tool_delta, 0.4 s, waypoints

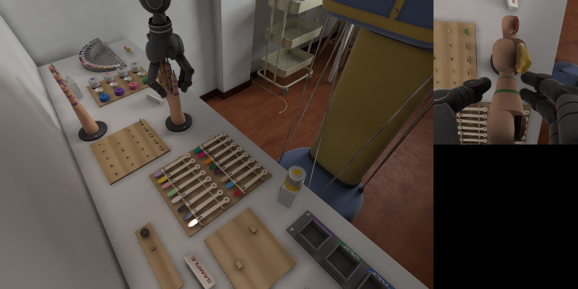R -166 422 622, -4 100 1, 80 2 61, 46, tips 0 -35 176, 15 33 178, -15 33 178. Base. Camera 1365, -4 75 66, 100 5 0

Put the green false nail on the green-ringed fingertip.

R499501474500500500501t500500500i500500500m500500500
